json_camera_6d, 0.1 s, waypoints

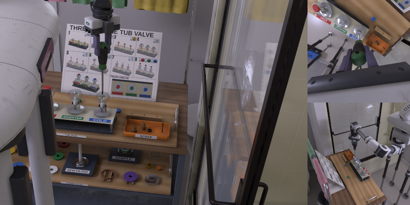R -176 -177 1304, -7 85 52, 76 -28 58, 31. Base. Camera 1700, 7 -85 -52
{"arm": {"position": [-0.176, -0.177, 1.304], "rotation": [-0.641, -0.438, 0.630, 0.764, -0.285, 0.579], "gripper": 0.031}, "base": [0.000, 0.000, 0.000]}

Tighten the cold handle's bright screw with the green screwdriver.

{"arm": {"position": [-0.176, -0.176, 1.304], "rotation": [-0.780, -0.370, 0.504, 0.621, -0.366, 0.693], "gripper": 0.021}, "base": [0.001, -0.001, 0.000]}
